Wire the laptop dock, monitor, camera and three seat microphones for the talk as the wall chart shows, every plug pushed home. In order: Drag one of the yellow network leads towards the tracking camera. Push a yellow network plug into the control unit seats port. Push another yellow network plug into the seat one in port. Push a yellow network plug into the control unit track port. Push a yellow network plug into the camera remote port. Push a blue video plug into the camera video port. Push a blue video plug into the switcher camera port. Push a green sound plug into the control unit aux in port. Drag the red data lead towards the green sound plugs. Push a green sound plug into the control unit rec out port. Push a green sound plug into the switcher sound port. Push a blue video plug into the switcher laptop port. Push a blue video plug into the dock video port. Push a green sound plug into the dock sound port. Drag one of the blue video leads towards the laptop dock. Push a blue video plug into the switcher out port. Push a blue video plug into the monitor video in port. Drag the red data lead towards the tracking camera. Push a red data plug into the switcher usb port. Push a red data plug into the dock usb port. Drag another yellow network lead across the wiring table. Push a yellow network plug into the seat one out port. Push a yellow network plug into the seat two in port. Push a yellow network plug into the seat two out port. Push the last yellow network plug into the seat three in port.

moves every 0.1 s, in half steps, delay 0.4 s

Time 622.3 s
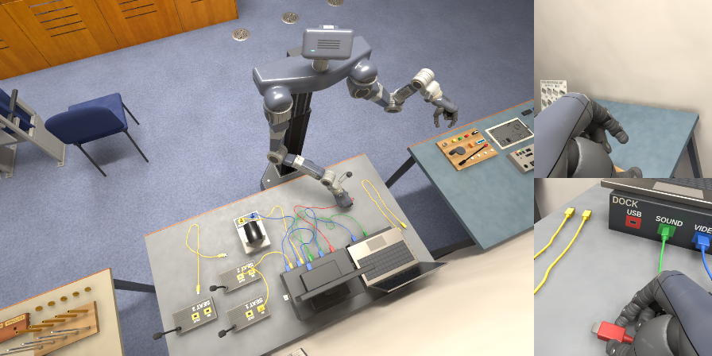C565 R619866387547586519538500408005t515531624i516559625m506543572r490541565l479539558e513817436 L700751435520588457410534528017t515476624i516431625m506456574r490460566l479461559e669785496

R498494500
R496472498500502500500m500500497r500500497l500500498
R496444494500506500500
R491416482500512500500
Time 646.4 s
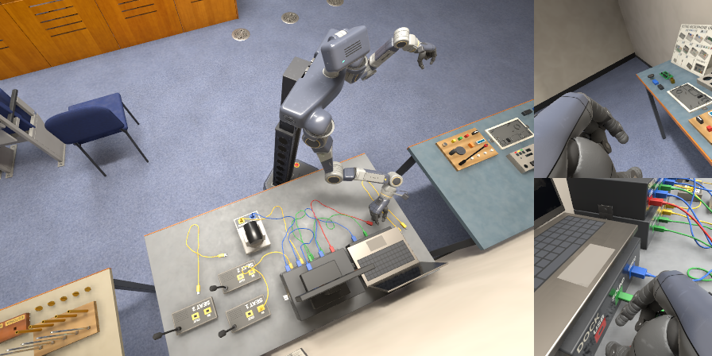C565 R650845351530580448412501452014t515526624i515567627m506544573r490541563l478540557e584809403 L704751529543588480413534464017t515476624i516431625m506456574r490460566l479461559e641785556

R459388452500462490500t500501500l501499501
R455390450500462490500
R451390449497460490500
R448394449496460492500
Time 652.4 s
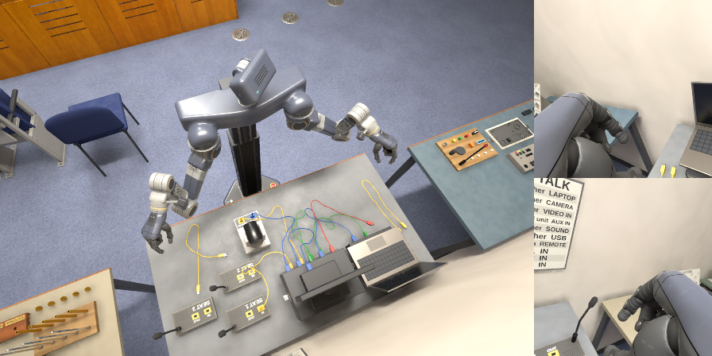C565 R407751300516588456456466417018t515524624i515570626m506544574r490540566l479539559e407791352 L625751388520588457410534528017t515476624i516431625m506456574r490460566l479461559e594785450

L515520489495490509500
L518546481494476511500
L517574475492464512500
L514596469489456514500
L512610468487450515500e437562478
L509616467488448512500e433558480
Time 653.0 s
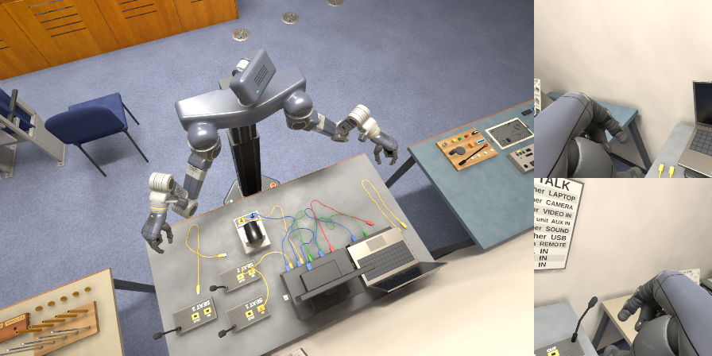C565 R407751300516588456456466417018t515524624i515570626m506544574r490540566l479539559e407791352 L626753387519588457408532525017t515476624i516431625m506456574r490460566l479461559e593787449

L507616468486450509500e433552478
L503616468486450509500e437544478
L503616468485450507500e447532476
L500616467485452505500e456522476
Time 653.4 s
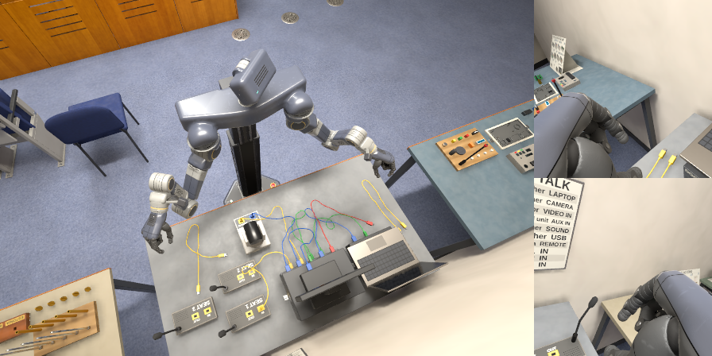C565 R407751300516588456456466417018t515524624i515570626m506544574r490540566l479539559e407791352 L630773380523587457403522493017t515476624i516431625m506456574r490460566l479461559e583799444

L498618468485452505500e470514474
L498616468486452502500e484506470
L499616470487452501500e494500463
L499618470487454500500e502494457
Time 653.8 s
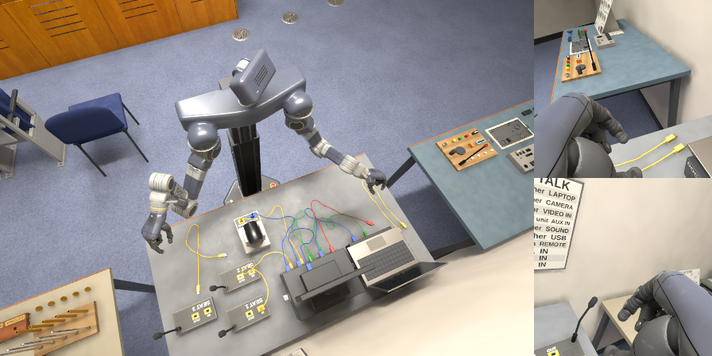C565 R407751300516588456456466417018t515524624i515570626m506544574r490540566l479539559e407791352 L631798373533585458411513456017t515476624i516431625m506456574r490460566l479461559e569808440

L499616470487456500500e510488449
L503612472491460500500e514480439
L505606478496466500500e513474432
L508584488498480501500
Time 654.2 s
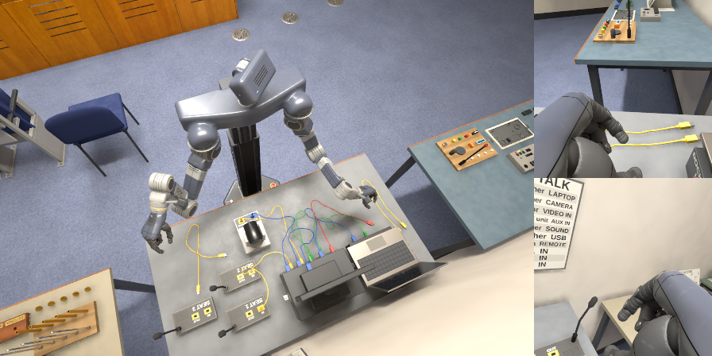C565 R407751300516588456456466417018t515524624i515570626m506544574r490540566l479539559e407791352 L631827364547581465436504424017t515476624i516431625m506456574r490460566l479461559e565810431

L509556496498492501500
L507528501
hold
L499500503501500502500
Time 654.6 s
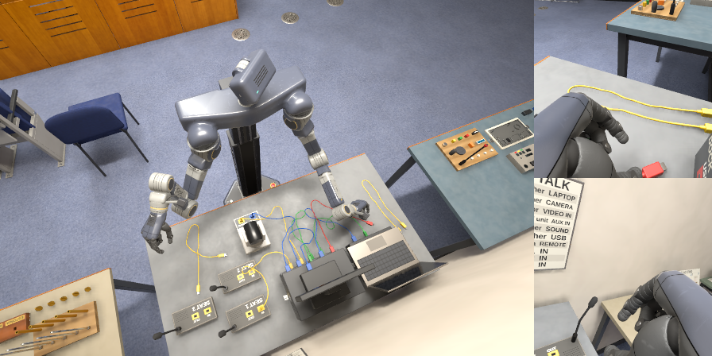C565 R407751300516588456456466417018t515524624i515570626m506544574r490540566l479539559e407791352 L632849359556579474457500410017t515476624i516431625m506456574r490460566l479461559e567806421

hold
hold
hold
hold
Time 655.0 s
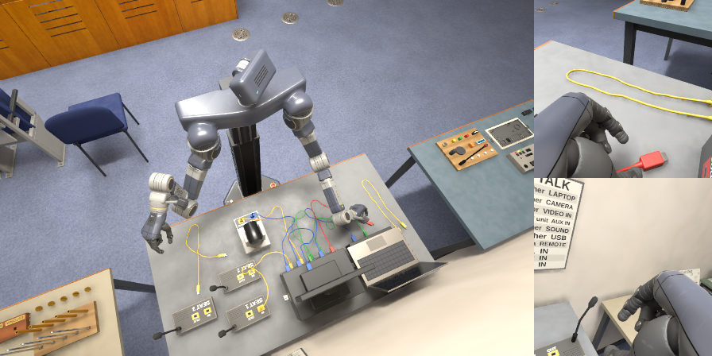C565 R407751300516588456456466417018t515524624i515570626m506544574r490540566l479539559e407791352 L634856358556579475460500408017t515476624i516431625m506456574r490460566l479461559e567805417

L514516496
L526534490499500498500
L528534489
L523528492
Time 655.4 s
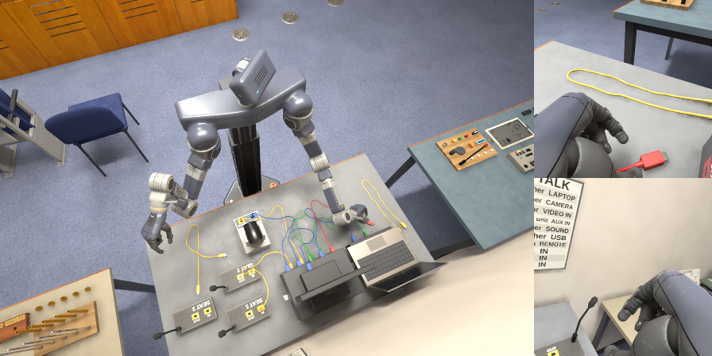C565 R407751300516588456456466417018t515524624i515570626m506544574r490540566l479539559e407791352 L634857358556579476460500408017t515476624i516431625m506456574r490460566l479461559e567805417

L517522494
L513516499
L506508499
hold
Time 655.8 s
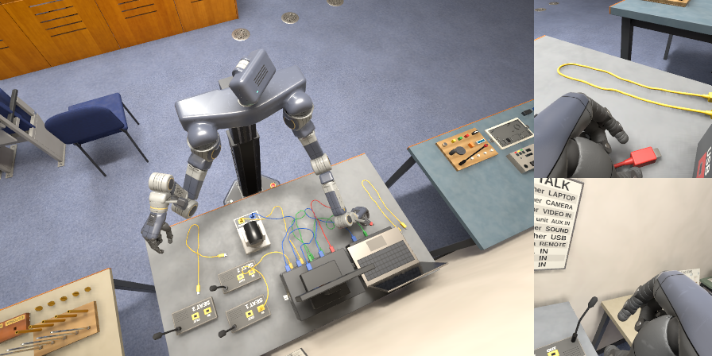C565 R407751300516588456456466417018t515524624i515570626m506544574r490540566l479539559e407791352 L638862356557579475460500408017t515476624i516431625m506456574r490460566l479461559e569802411

hold
hold
Lt500496500i500504500
hold
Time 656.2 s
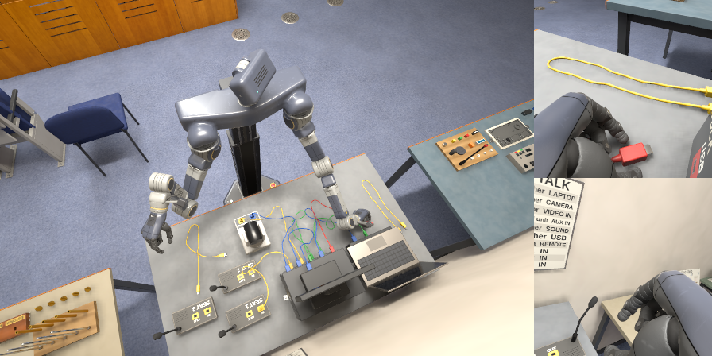C565 R407751300516588456456466417018t515524624i515570626m506544574r490540566l479539559e407791352 L641866355557579475460500408017t515476624i516431625m506456574r490460566l479461559e569798406

Lt500496500i500504500
Lt500496500i500504500
Lt500496500i500504500
Li500505500
Lt500496500i500505500
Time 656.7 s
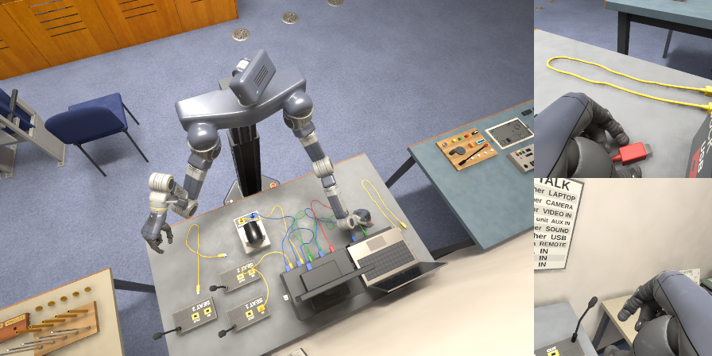C565 R407751300516588456456466417018t515524624i515570626m506544574r490540566l479539559e407791352 L641866355557579475460500408011t515472624i516435625m506457574r490460566l479461559e569798406

Lt499500500i500501500
Lt500492498i501508497m500500499r500500498
Lt501484495i502516494m500500497r500500497l501500498
Lt502479492i503520492
Lm500500497r500500497l501499497
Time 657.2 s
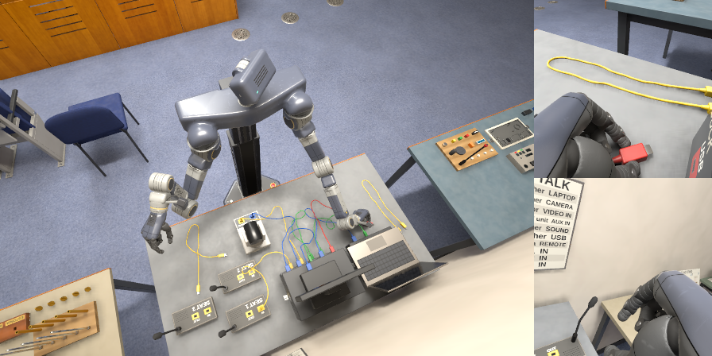C565 R407751300516588456456466417018t515524624i515570626m506544574r490540566l479539559e407791352 L641866355557579475460500408006t516469625i516438626m506457574r490460566l479461559e569798406

Lt502479492i503520492m500500497r500500497
Lt502480493m500500497r500500497l501500497
Lm500500497r500500497l500500498
hold
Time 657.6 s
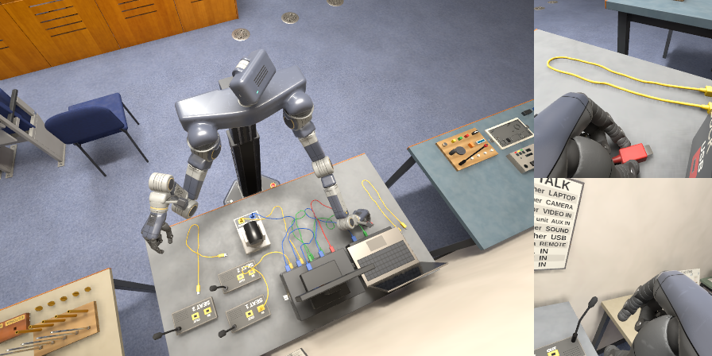C565 R407751300516588456456466417018t515524624i515570626m506544574r490540566l479539559e407791352 L641866355557579475460500408004t515467624i516440625m506456571r490460564l479461557e569798406

Lm500500497r500499497l500500498
L502492504500506500500
L503480505500518500500
L503474507500530500500m500500497r499499498l500499499
L505478506500538500500
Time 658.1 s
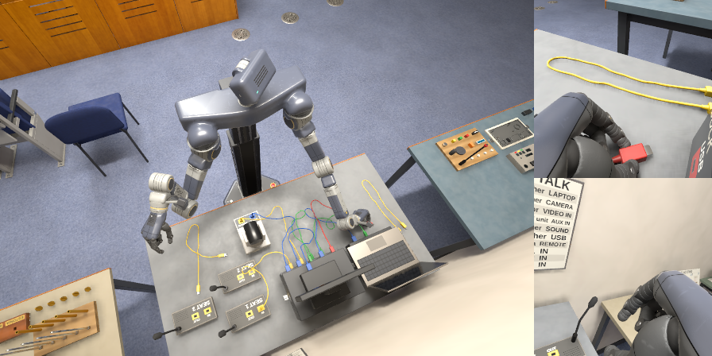C565 R407751300516588456456466417018t515524624i515570626m506544574r490540566l479539559e407791352 L641866355557579475460500408004t515467624i515440625m506456567r490460559l479461554e569798406

L507482506500544500500
L511486504500548500500m500499499r500499499l500499499
L512488501497550499500e491520566
L514492496498554501500
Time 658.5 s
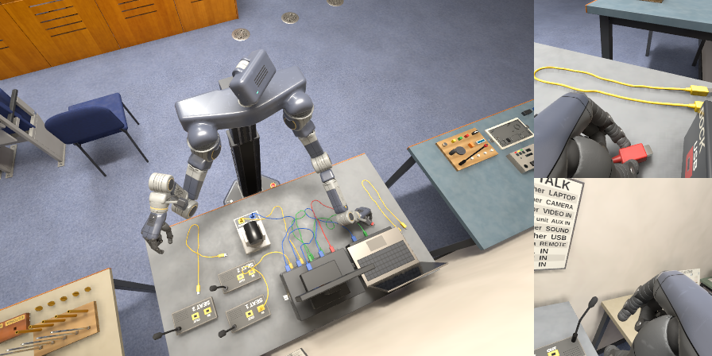C565 R407751300516588456456466417018t515524624i515570626m506544574r490540566l479539559e407791352 L641862355552579467446500416004t515467624i515440625m506456564r490459557l479460552e569803415

L515496493500548500500
L515500489499538498500
L510504489499524498500
hold
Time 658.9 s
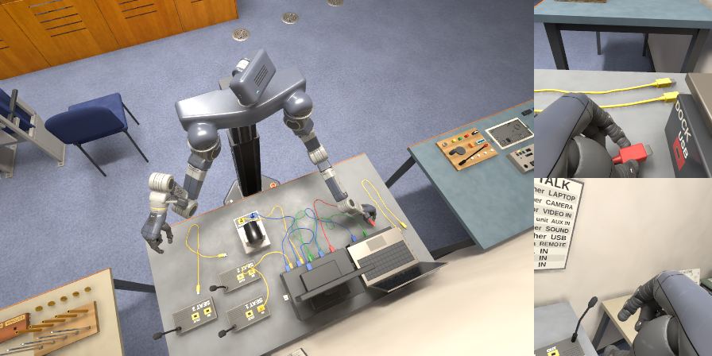C565 R407751300516588456456466417018t515524624i515570626m506544574r490540566l479539559e407791352 L643860354536579450419500441004t515467624i515440625m506455563r490458556l478459551e567809431

hold
hold
hold
L504498498
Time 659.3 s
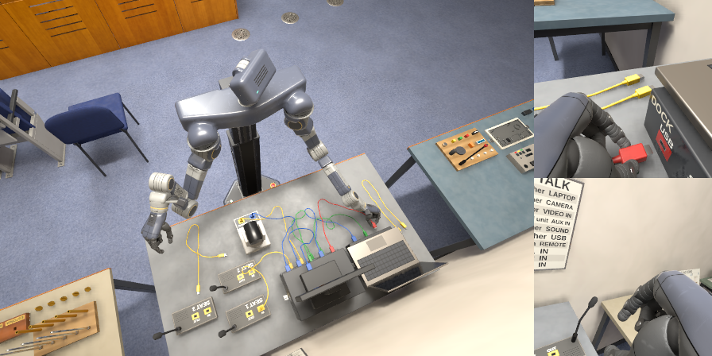C565 R407751300516588456456466417018t515524624i515570626m506544574r490540566l479539559e407791352 L645860351523579443407500462004t515467624i515440625m506455563r490458556l478459551e567809436

L507500490
L508500488
L507498490500502500500
L506498493
L504498494
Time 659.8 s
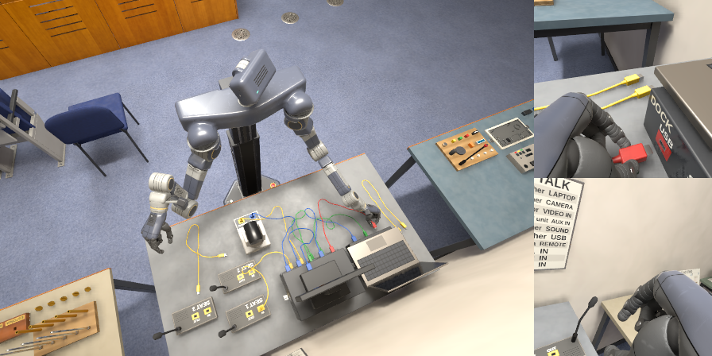C565 R407751300516588456456466417018t515524624i515570626m506544574r490540566l479539559e407791352 L646860351524579443408500462004t515467624i515440625m506455563r490458556l478459551e567809436

L502498495
L502498495
hold
hold
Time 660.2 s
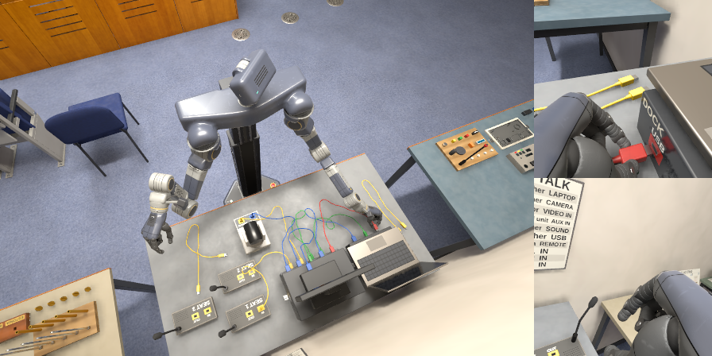C565 R407751300516588456456466417018t515524624i515570626m506544574r490540566l479539559e407791352 L647860348523579443407500463004t515467624i515440625m506455563r490458556l478459551e570808434

hold
hold
hold
hold
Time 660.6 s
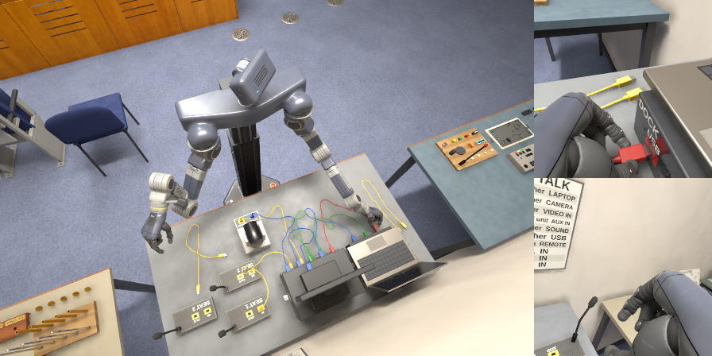C565 R407751300516588456456466417018t515524624i515570626m506544574r490540566l479539559e407791352 L648860348523579443407500462004t514467624i515440625m506455563r490458556l478459551e570807433

hold
hold
L499500498
L501500497t504480493r500499499l500499500
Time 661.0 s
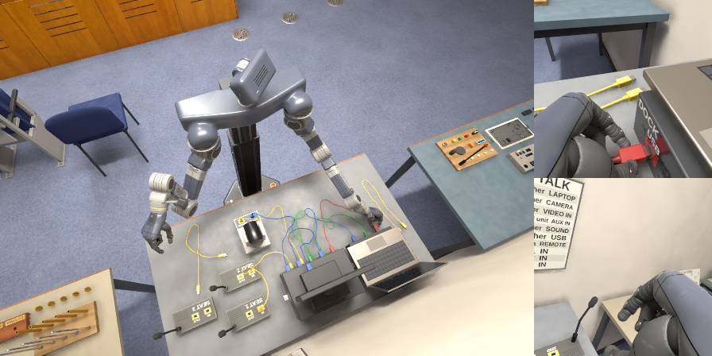C565 R407751300516588456456466417018t515524624i515570626m506544574r490540566l479539559e407791352 L648860348523579443407500462004t514467624i515440625m506455563r490458556l478459551e570807433

L501500497
hold
L498500496
hold
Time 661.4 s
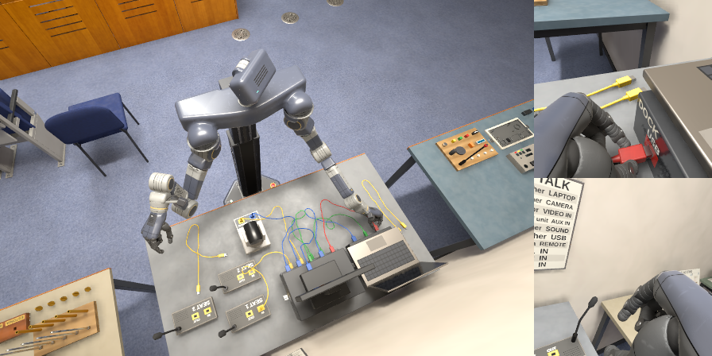C565 R407751300516588456456466417018t515524624i515570626m506544574r490540566l479539559e407791352 L648860348523579443407500462004t514467624i515440625m506455563r490458556l478459551e570807433

hold
hold
hold
hold
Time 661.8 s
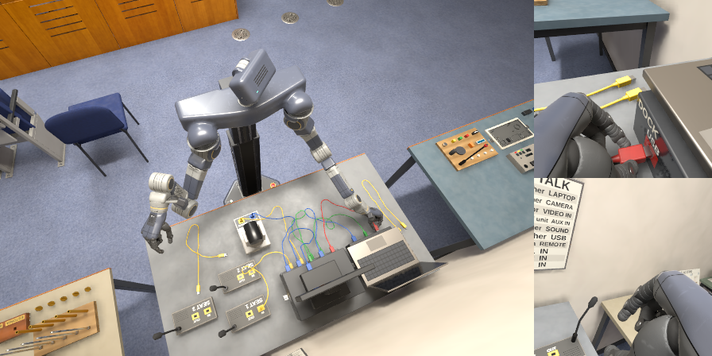C565 R407751300516588456456466417018t515524624i515570626m506544574r490540566l479539559e407791352 L648860347523579443407500462004t514467624i515440625m506455563r490457556l478458551e571807432

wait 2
L496496491t505476490i504523490
L493494485t506468485i506530485
L494496483t506468485i505531484
L493498481t508469486i501533483
L495498480
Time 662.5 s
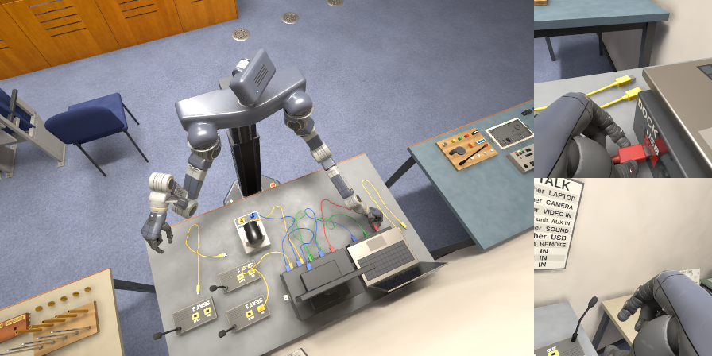C565 R407751300516588456456466417018t515524624i515570626m506544574r490540566l479539559e407791352 L648860347523579443407500462004t514467624i516440625m506455563r490457556l478458551e571807432

L495498480t510469485
L497498479i507533483
L497500479
L498500477
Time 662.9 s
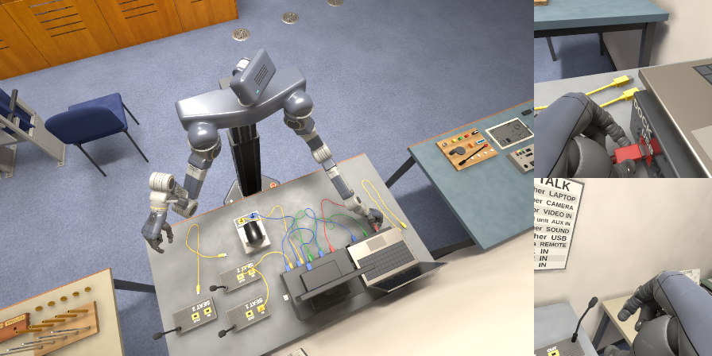C565 R407751300516588456456466417018t515524624i515570626m506544574r490540566l479539559e407791352 L648860346524579444408500462003t512465623i515439625m506455563r490457556l478458551e571806431

L497500475t505469486
L497500475
hold
hold
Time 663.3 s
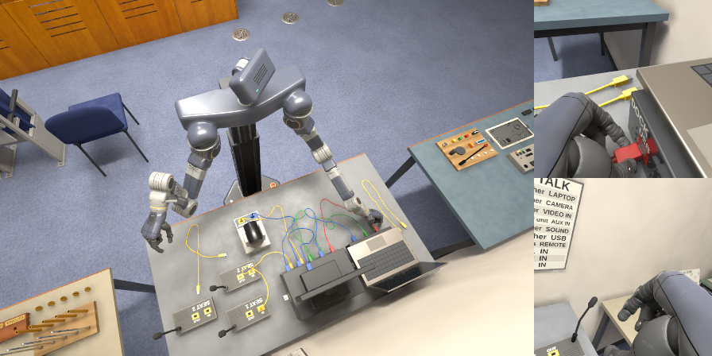C565 R407751300516588456456466417018t515524624i515570626m506544574r490540566l479539559e407791352 L648860345524579444408500461003t514465623i515439625m506455563r490457556l478458551e572806429

hold
L497498475
L499498474
L498498472
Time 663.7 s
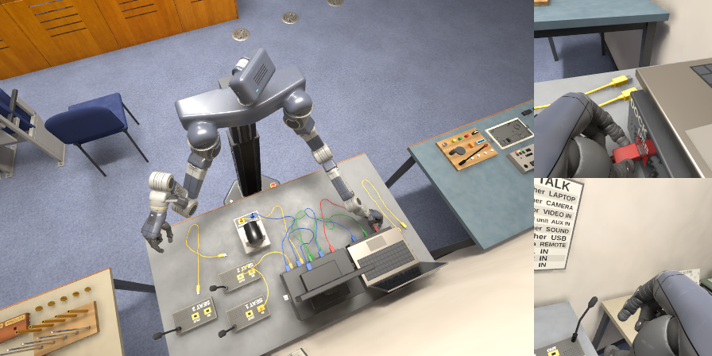C565 R407751300516588456456466417018t515524624i515570626m506544574r490540566l479539559e407791352 L648860345524579444408500461003t511464623i515438625m506455563r490457556l478458551e572805429

L498498472
hold
hold
L498498472
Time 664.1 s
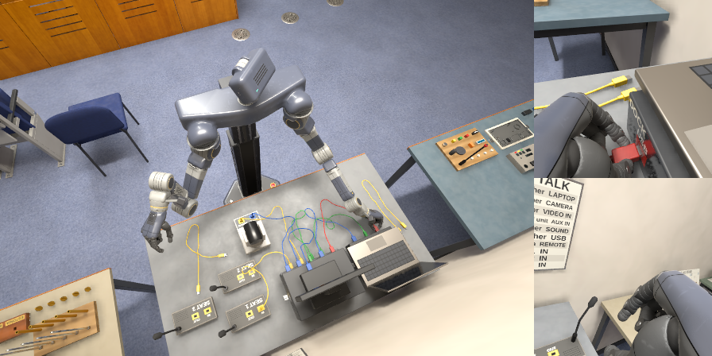C565 R407751301516588456456466417018t515524624i515570626m506544574r490540566l479539559e407791352 L648860344524579444408500460002t510464623i515438625m506455563r490457556l478458551e572805428

hold
L499498470
L498498472
hold
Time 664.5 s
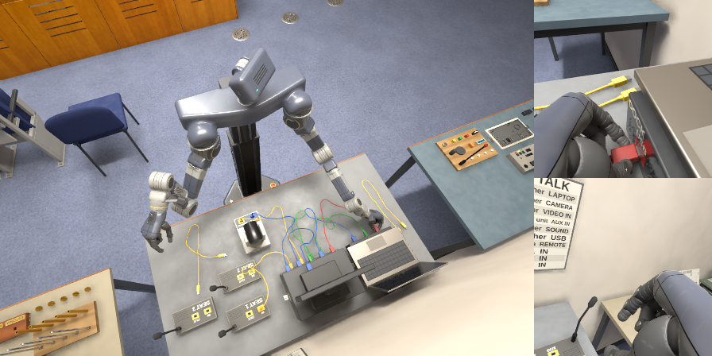C565 R407751301516588456456466417018t515524624i515570626m506544574r490540566l479539559e407791352 L648860344524580444408500460002t509464622i515438625m506455563r490457556l478458551e572805428

L496502473
L494502472
L492500473
L492498473
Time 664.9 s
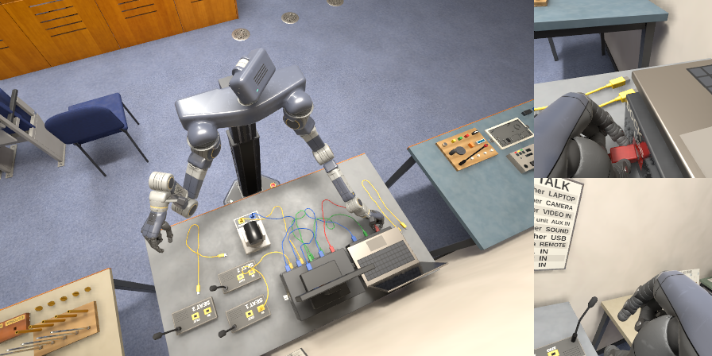C565 R407751300516588456456466417018t515524624i515570626m506544574r490540566l479539559e407791352 L649859344524580444408500460001t507463622i515437626m506455563r490457556l478458551e573805427

L494496472
L495498474
L495498476497506499500
hold
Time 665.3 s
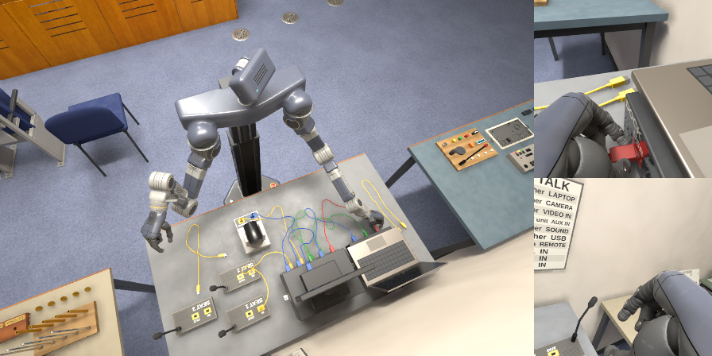C565 R407751300516588456456466417018t515524624i515570626m506544574r490540566l479539559e407791352 L648860343524580444408500460001t508462622i515437626m506455563r490457556l478458551e573805427

hold
L494500472
L492500468
L492498468
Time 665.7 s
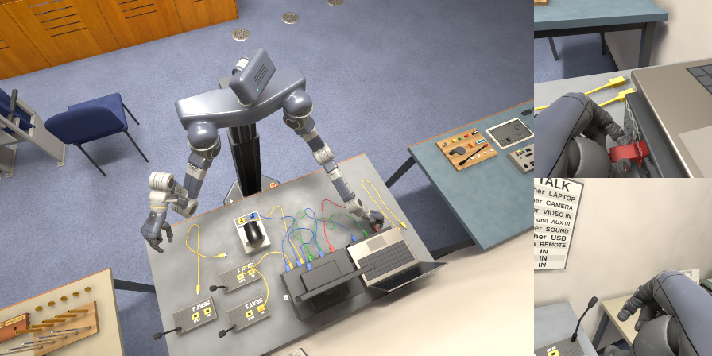C565 R407751300516588456456466417018t515524624i515570626m506544574r490540566l479539559e407791352 L648859343524580445408500460001t508462622i515437626m506455563r490457556l478458551e573805427

L491498467
hold
hold
hold
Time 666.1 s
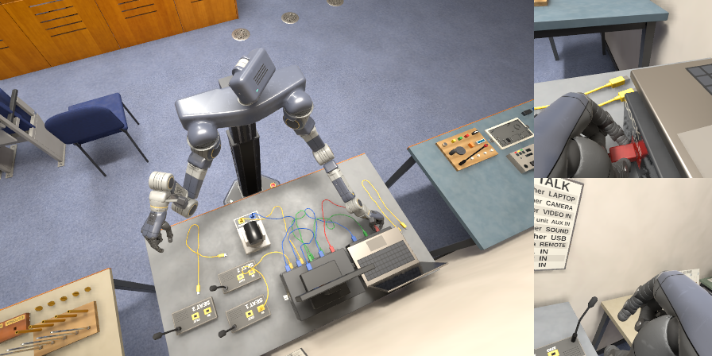C565 R407751301516588456456466417018t515524624i515570626m506544574r490540566l479539559e407791352 L648859343524580445408500460001t508462622i515436626m506455563r490457556l478458551e573804427

L490500469
L488500470
L491500480
L494498492
L496498500e500502515
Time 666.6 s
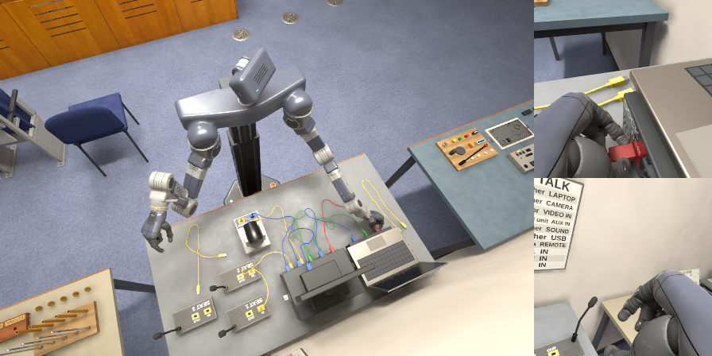C565 R407751301516588456456466417018t515524624i515570626m506544574r490540566l479539559e407791352 L648859343524580445408500460001t507461622i515436626m506455563r490457556l478458551e573804426

L495498504
L495498504
hold
hold
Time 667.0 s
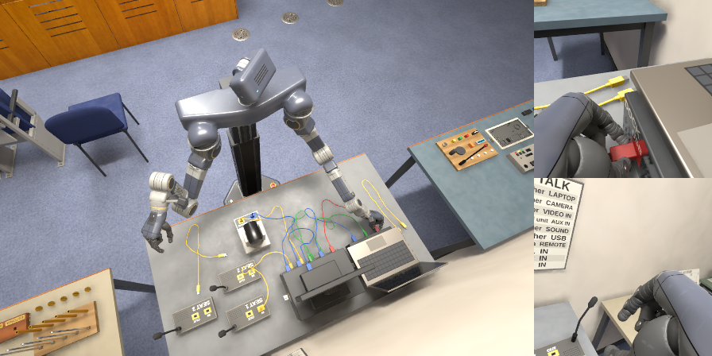C565 R407751300516588456456466417018t515524624i515570626m506544574r490540566l479539559e407791352 L648859343524579444408500461001t509461622i515435626m506455563r490457556l478458551e572805428

Lt506479490i505528489
Lt506488496i503516496m500500502r500500501
Lt502514504i500490502m500500504r500500503l501501501
Lt501536503i499467500m500501504r500501503l501502503
